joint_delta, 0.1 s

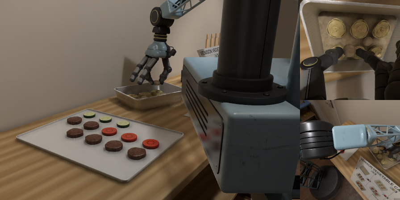R joints 2 72 40 57 -37 64 -93, 902 250 96, -5 7 -100, -57 82 8, 30, tips 0 -29 175, 30 111 168, 0 24 178, -30 111 167. Torso joints 644. Camera -340 304 398, 95 -2 -31, -2 -100 2

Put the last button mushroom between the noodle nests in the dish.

R497511496492498494499485t500502500i500500500m500497499r500500500
